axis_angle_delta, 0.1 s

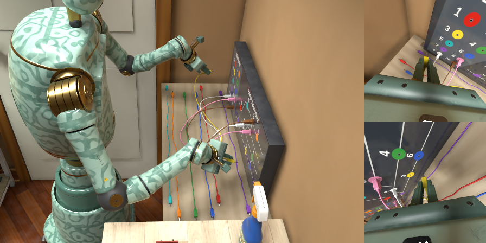R 566 -190 80, 68 36 -64, -36 -59 -72, 11. L 554 261 174, 66 23 -71, 32 -95 -1, 11. Base. Camera 257 -1037 1026, 11 74 -66, 99 -12 4

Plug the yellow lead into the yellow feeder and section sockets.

right position: 0.5 2.4 -0.3; rotation: 0.52 -0.71 0.47 14.0; gripper: 0.0
left position: 1.3 -2.2 1.8; rotation: -0.04 0.01 -1.00 13.5; gripper: 0.0
base: 0.0 0.0 0.0
